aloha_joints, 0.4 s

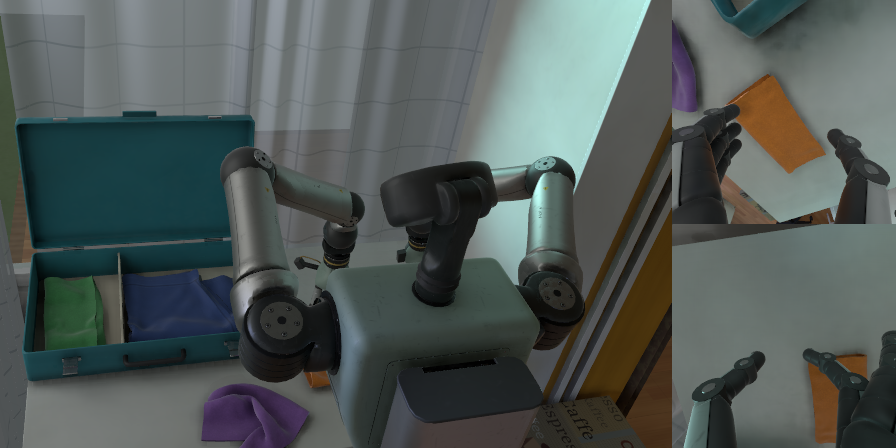R joints 105 32 -126 96 -68 1 -28, 564 -260 144, 8 -18 -98, -100 -1 -8, 43, tips 0 -31 145, 23 102 129, 0 30 147, -23 103 129. L joints 106 3 -124 94 -56 14 -34, 500 -7 147, -1 -1 -100, 83 -56 0, 101, tips 0 61 146, 23 -57 147, 0 -58 147, -23 -59 147. Torso joints 784. Base. Camera -670 447 1320, 76 -28 -59, -26 -96 13
[1.855, 0.059, -2.159, 1.640, -0.974, 0.248, -0.594, 0.80, 0.000, 0.061, 0.146, 0.023, -0.057, 0.147, 0.000, -0.058, 0.147, -0.023, -0.059, 0.147, 1.831, 0.553, -2.200, 1.678, -1.183, 0.009, -0.489, 0.34, 0.000, -0.031, 0.145, 0.023, 0.102, 0.129, 0.000, 0.030, 0.147, -0.023, 0.103, 0.129, 0.784, 0.000, 0.000, 0.000]

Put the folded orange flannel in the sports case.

[1.849, 0.020, -2.173, 1.644, -0.947, 0.235, -0.697, 0.60, 0.000, 0.050, 0.145, 0.023, -0.039, 0.147, 0.000, -0.040, 0.146, -0.023, -0.041, 0.146, 1.831, 0.554, -2.200, 1.677, -1.182, 0.009, -0.490, 0.34, 0.000, -0.031, 0.145, 0.023, 0.103, 0.129, 0.000, 0.029, 0.146, -0.023, 0.103, 0.129, 0.784, 0.000, 0.000, 0.000]
